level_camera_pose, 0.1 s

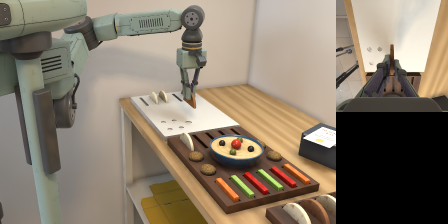R 79 399 1146, 0 100 1, 93 0 37, 8. Base. Camera 517, 1 38 93, 100 -2 0
R520600537500600501593500537008 B500500500

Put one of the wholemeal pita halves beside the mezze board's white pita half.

R522600524500600500593500537008
